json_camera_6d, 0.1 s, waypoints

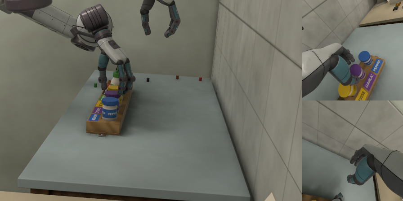R 23 -234 1520, -6 95 29, 98 11 -14, 46, tips 21 24 153, 34 91 154, 9 91 154. L -131 -47 1578, -6 96 29, -82 -21 54, 59, tips 21 -18 153, 33 -98 155, 9 -98 155. Base. Camera 554, 7 -95 -29
{"right": {"position": [0.023, -0.234, 1.520], "rotation": [0.170, -0.277, 0.946, 0.983, 0.110, -0.144], "gripper": 0.046, "thumb": [0.021, 0.024, 0.153], "index": [0.034, 0.091, 0.154], "middle": [0.009, 0.091, 0.154]}, "left": {"position": [-0.131, -0.047, 1.578], "rotation": [-0.575, 0.198, -0.793, -0.815, -0.215, 0.538], "gripper": 0.059, "thumb": [0.021, -0.018, 0.153], "index": [0.033, -0.098, 0.155], "middle": [0.009, -0.098, 0.155]}, "base": [0.000, 0.000, 0.000]}

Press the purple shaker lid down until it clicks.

{"right": {"position": [0.023, -0.234, 1.520], "rotation": [0.172, -0.272, 0.947, 0.982, 0.125, -0.142], "gripper": 0.047, "thumb": [0.021, 0.024, 0.153], "index": [0.034, 0.091, 0.154], "middle": [0.009, 0.091, 0.154]}, "left": {"position": [-0.131, -0.051, 1.577], "rotation": [-0.575, 0.187, -0.797, -0.814, -0.225, 0.535], "gripper": 0.026, "thumb": [0.021, -0.036, 0.154], "index": [0.033, -0.081, 0.155], "middle": [0.009, -0.082, 0.155]}, "base": [0.000, 0.000, 0.000]}
